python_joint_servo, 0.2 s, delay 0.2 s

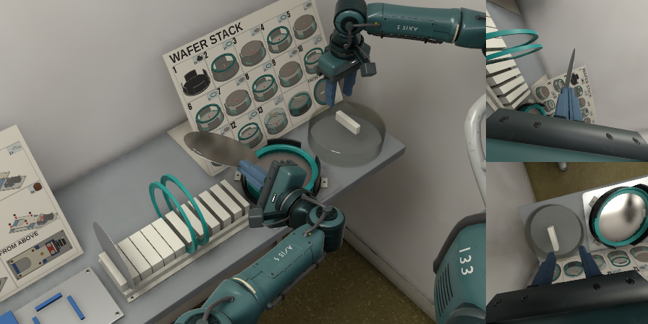R joints 100 51 -97 79 -84 91 -139, 536 -333 1042, 1 1 -100, 24 97 1, 44. L joints 89 26 -103 119 -1 -79 -21, 536 2 1102, 96 -24 -15, 0 -52 85, 0. Torso joints 429. Base. Camera 83 564 1920, 42 -52 -74, -79 -61 -2
right.servo_j([1.749, 0.884, -1.702, 1.374, -1.460, 1.589, -2.420])
right.gripper.move(0.044)
left.servo_j([1.550, 0.449, -1.794, 2.079, -0.013, -1.378, -0.364])
left.gripper.move(0.000)
torso.move(0.429)
base.move(0.000, 0.000, 0.000)

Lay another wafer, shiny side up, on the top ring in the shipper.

left.servo_j([1.333, 0.219, -1.762, 1.913, -0.157, -1.464, -0.094])
